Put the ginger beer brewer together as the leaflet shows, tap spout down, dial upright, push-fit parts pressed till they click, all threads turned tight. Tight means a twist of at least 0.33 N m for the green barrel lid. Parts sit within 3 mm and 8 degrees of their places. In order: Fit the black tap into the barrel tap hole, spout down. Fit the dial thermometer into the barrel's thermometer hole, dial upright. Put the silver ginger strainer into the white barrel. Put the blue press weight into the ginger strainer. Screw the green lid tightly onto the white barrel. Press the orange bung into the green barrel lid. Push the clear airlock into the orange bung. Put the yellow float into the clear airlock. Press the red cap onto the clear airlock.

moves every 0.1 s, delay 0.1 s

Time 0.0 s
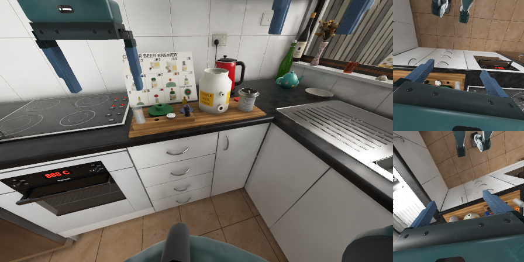C538 R546501317500600500401500489110e593478268 L457522316500600501401500489110e405483263

hold
R500498500 L500498500
R500494500e500494500 L500494500e500494500
R500488500e500487500 L500488500e500487500
R500482500e500481500 L500482500e500481500
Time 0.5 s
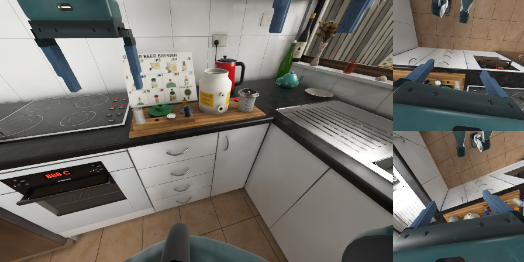C538 R546501317500600500401500489110e593479267 L457522316500600501401500489110e405484263

R500477500e499479500 L500477500e501479500
R500473500e497477500 L500473500e501478500
R500476500e499478500 L500476500e501479500
R500479500e500479500 L500479500e500479500
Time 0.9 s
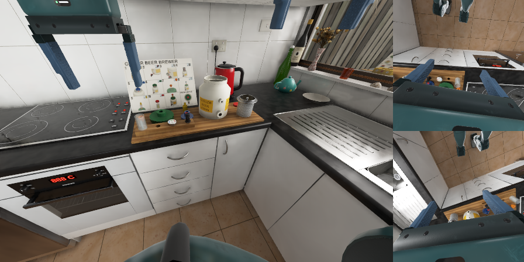C538 R546499317500600500401500489110e593478268 L457520316500600501401500489110e406484263

R500480500e501480500 L500480500e500479500
R500479500e500479500 L500480500e500479500
R500479500e500479500 L500479500e500479500
R500479500e500479500 L500479500e500479500
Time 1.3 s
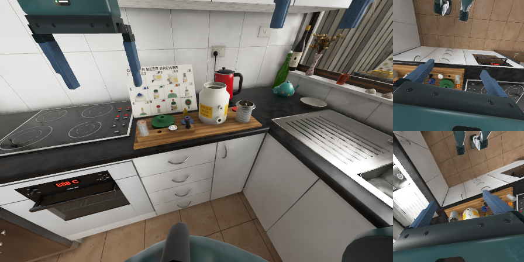C538 R546500317500600500401500489110e592478268 L457521316500600501401500489110e406484263

R500480500e500479500 L500480500e500479500
R500480500e501479500 L500480500e500479500
R500480500e501479500 L500480500e500480500
R500480500e500479500 L500480500e499480500
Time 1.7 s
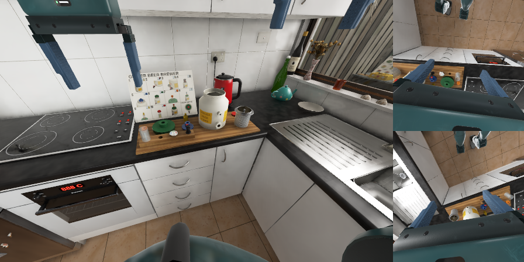C538 R546500317500600500401500489110e593478268 L457521316500600501401500489110e406484263

R500479500e500479500 L500479500e500479500
R500479500e500479500 L500479500e500479500
R500482500e502480500 L500482500e499479500
R500489500e504484500 L500489500e498483500
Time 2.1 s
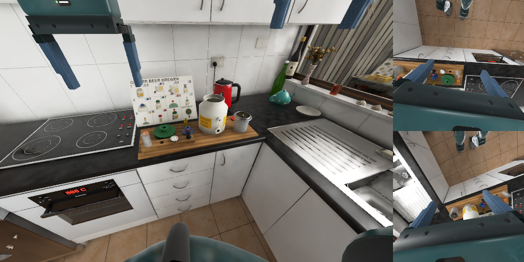C538 R546500317500600500401500489110e593478268 L457521316500600501401500489110e406484263

R500496500 L500496500
R500499500
hold
hold
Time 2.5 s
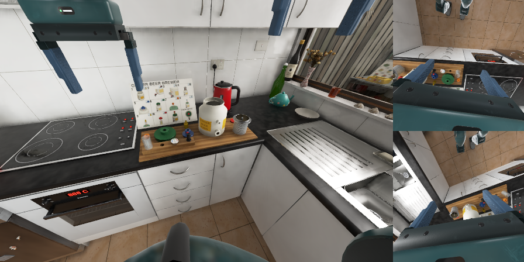C538 R546502317500600500401500489110e594478268 L457523316500600501401500489110e405483263

R500499500
hold
L500499500 B503498501
B508493503
B515488505
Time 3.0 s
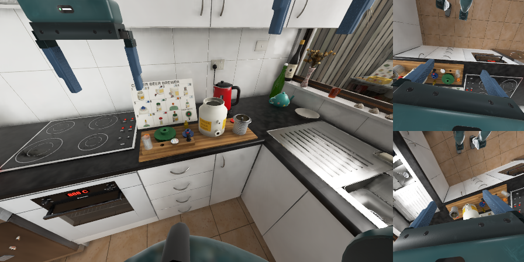C537 R546501317500600500401500489110e593478267 L457522316500600501401500489110e405483263

B521483507
B527478510
B531474512
B536471513
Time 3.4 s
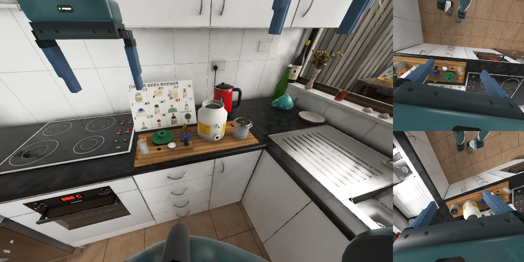C537 R546501317500600500401500489110e593478265 L457522316500600501401500489110e404483262

B540468514
B543466515
B544465516
B545464516
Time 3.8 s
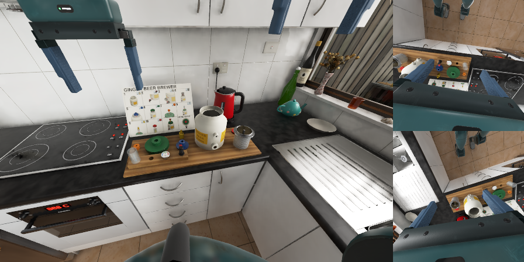C538 R546501317500600500401500489110e592478264 L457522316500600501401500489110e404483261

B545463516
B545464516
B543466515
B540468514
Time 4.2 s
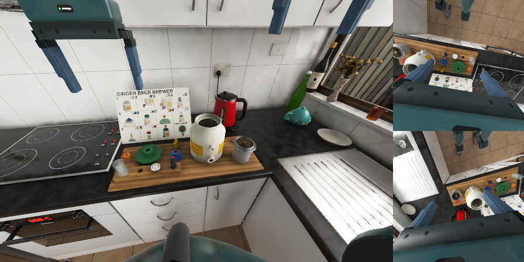C538 R546501317500600500401500489110e592478264 L457522316500600501401500489110e404483261

B536470513
B532474512
B527478510
B522482508
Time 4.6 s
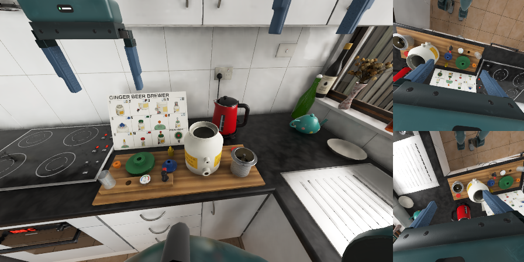C538 R546501317500600500401500489110e592478265 L457522316500600501401500489110e404483261

B516487506
B510492504
hold
hold
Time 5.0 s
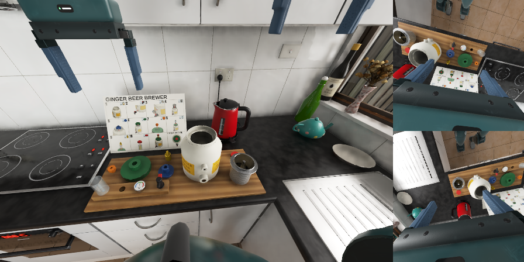C538 R546501317500600499401500489110e593478267 L457522316500600501401500489110e405483262

hold
hold
R503500501500501500500
R507500501501502501500
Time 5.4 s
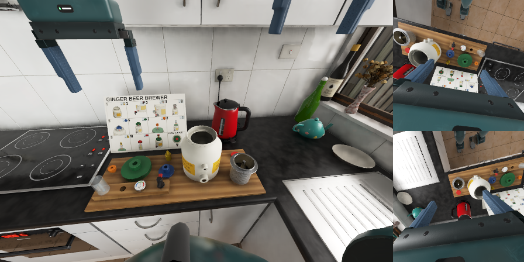C537 R546501317500600500401500489110e593478268 L457522316500600501401500489110e406483263

R511499499502504502500
R515498498502506502500e509501488
R520498499502507502500e510501484
R523499499503508503500e514503483
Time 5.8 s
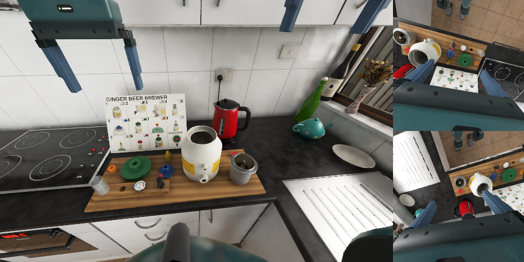C538 R551501317498600502400498496110e596479265 L457522316500600501401500489110e405483263

R527500498503509504500e518506481
R530501496503510505500e519508479
R533502495503510506500e520510477
R534505495503511507500e522513476
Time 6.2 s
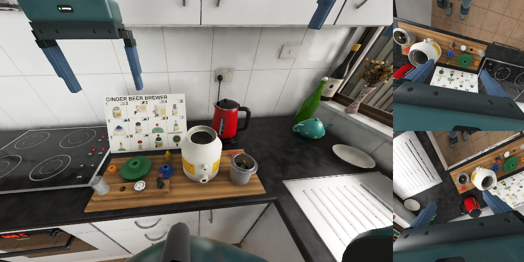C538 R563501316492599507401491510110e603481257 L457522316500600501401500489110e405483263

R535508494503512508500e524517476
R535512494503511510500e524521476
R534515494502510511500e524525477
R531519494501510512500e524528479
